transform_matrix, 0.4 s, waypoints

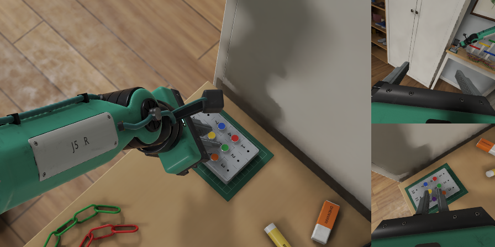R 442 -684 41, 54 -22 -82, -38 -92 -1, 18. L 455 74 155, 37 -92 -15, -91 -39 13, 110. Camera 154 -887 886, 31 26 -91, 70 -71 3
right matrix: 0.752 -0.383 0.537 0.442 -0.315 -0.924 -0.218 -0.684 0.579 -0.005 -0.815 0.041; gripper: 0.018
left matrix: 0.173 -0.914 0.368 0.455 -0.089 -0.386 -0.918 0.074 0.981 0.126 -0.148 0.155; gripper: 0.110

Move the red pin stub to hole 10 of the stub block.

right matrix: 0.751 -0.384 0.537 0.480 -0.316 -0.923 -0.218 -0.709 0.579 -0.006 -0.815 0.040
left matrix: 0.172 -0.914 0.368 0.455 -0.089 -0.386 -0.918 0.074 0.981 0.125 -0.148 0.154
